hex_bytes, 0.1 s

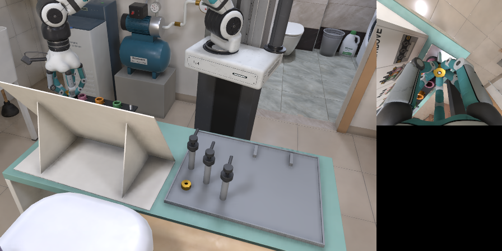R -361 510 844, 0 100 0, 62 0 79, 21, tips 0 -18 146, 18 -6 146, 11 15 146, -10 16 145, -17 -5 145. Base. Camera 634, 3 60 80, 100 -5 0

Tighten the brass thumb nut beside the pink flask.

800800800800800800F62800800800800800800800800800800800800800800800800800800
